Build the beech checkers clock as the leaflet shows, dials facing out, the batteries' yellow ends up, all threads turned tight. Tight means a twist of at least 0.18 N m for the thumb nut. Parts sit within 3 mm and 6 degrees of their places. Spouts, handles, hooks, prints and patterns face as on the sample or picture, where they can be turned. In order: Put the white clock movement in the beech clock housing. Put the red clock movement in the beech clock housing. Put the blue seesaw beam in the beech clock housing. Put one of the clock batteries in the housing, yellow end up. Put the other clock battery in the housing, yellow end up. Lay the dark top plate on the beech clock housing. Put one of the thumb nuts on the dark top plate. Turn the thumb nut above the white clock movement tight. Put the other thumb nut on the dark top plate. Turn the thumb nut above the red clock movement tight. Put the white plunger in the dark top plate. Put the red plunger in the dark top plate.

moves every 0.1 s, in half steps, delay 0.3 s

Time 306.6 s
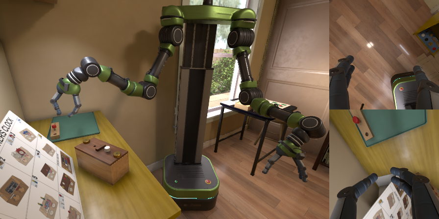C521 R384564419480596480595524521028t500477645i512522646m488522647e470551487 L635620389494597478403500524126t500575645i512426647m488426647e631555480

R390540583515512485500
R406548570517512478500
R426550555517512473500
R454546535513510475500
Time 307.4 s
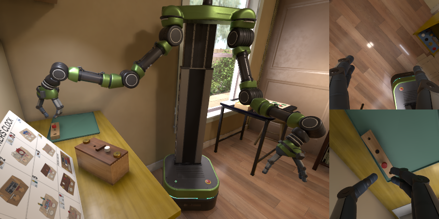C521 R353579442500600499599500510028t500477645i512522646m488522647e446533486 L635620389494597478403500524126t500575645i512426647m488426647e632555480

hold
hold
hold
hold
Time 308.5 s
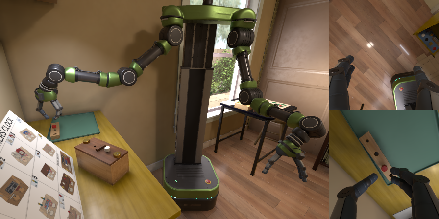C521 R353580442502600501600498510028t500477645i512522646m488522647e444531486 L635620389494597478403500524126t500575645i512426647m488426647e631555480

R503548501
R503554501498500501500
R501548502
R502538504
R501520502
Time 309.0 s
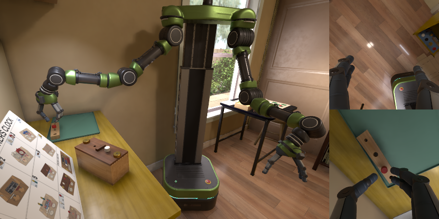C521 R353586442502600501600498510028t500477645i512522646m488522647e445531486 L635620389494597478403500524126t500575645i512426647m488426647e631555480

hold
hold
hold
Rt500504500i500496500m500496500
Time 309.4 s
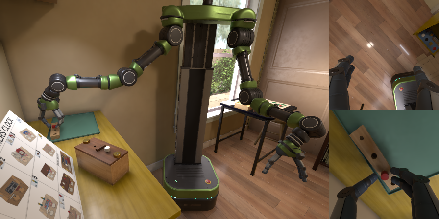C521 R353593442502600500600498510028t500477645i512522646m488522647e445531486 L635620389494597478403500524126t500575645i512426647m488426647e631555480

Rm500495500
Rt500504500i500495500
Rt500504500i500495500m500495500
Rt500504500i500495500m500495500
Rt500504500i500495500m500495500
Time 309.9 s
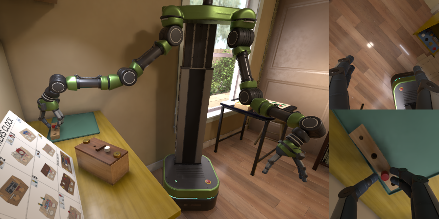C521 R353593441502600500600498510022t500480645i512519646m488519647e445531486 L635620389494597478403500524126t500575645i512426647m488426647e631555480

Rt500504500i500495500m500495500
Rt500504500i500495500m500495500
R503498503t500501500i500499500m500499500
Rt500504498i500498498m500497498
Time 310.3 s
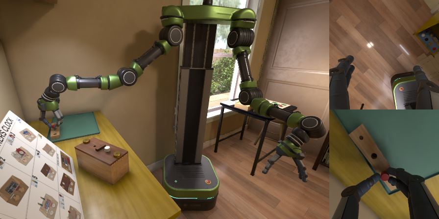C521 R353593441502600500600498510012t500484645i512513647m488513647e445531486 L635620389494597478403500524126t500575645i512426647m488426647e631555480

Rt500507496i500495497m500495497
Rt500509496i500494497m500494497
Rt500507497
Rm500494498
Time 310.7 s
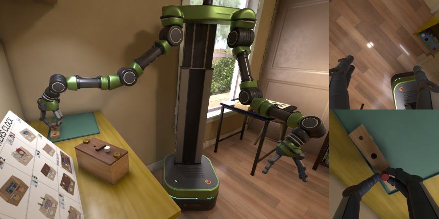C521 R353593442502600500600498510010t500485645i512513646m488513646e445531486 L635620389494597478403500524126t500575645i512426647m488426647e631555480

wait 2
R501472502
R503448501499498503500
R511428495494492511500
R527424486488486523500
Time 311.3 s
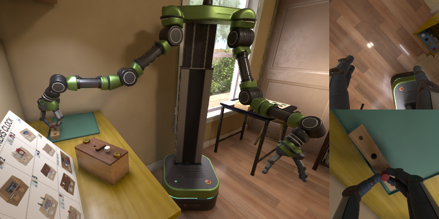C521 R353592442502600500600498510010t500486644i512512646m488512646e445531486 L635620389494597478403500524126t500575645i512426647m488426647e631555480

R558420467485478530500
R584418447484474533500
R605426430486472528500
R614436421487474521500
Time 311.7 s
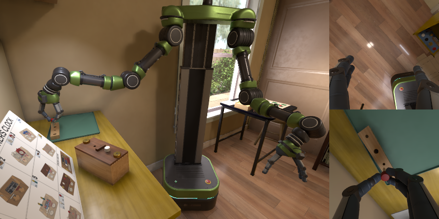C521 R356579439491599494598510516010t500486644i512512646m488512646e452540488 L635620389494597478403500524126t500575645i512426647m488426647e632555480

R618448415490476513500
R620456415492476508500
R620462415495478504500
R621466412496478502500
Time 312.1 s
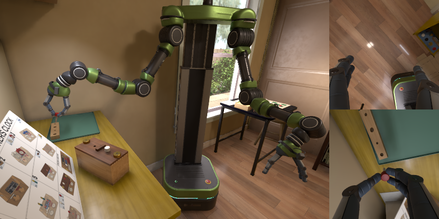C521 R375568425478596484592526530010t500486644i512512646m488512646e467550489 L635620389494597478403500524126t500575645i512426647m488426647e631555480

R621474412497478499500
R621478410500476496500
R621484410503476492500
R621490410507476491500
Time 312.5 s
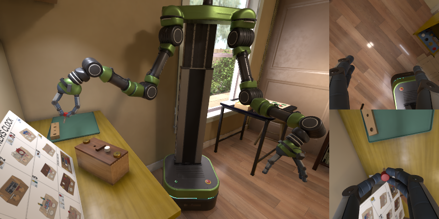C521 R396562409479595479586529542009t500486644i512512646m488512646e475552485 L635620389494597478403500524126t500575645i512426647m488426647e631555480

R621500410512476488500
R616512414520474485500
R599526426526474485500
R575536442530474483500
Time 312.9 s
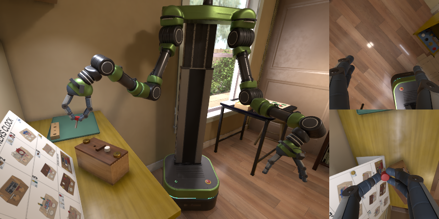C521 R417561393486597480581522555009t500486644i512512646m488512646e480551478 L635620389494597478403500524126t500575645i512426647m488426647e631555480

R547538463526480485500
R523532482521486487500
R508520494512492493500
hold
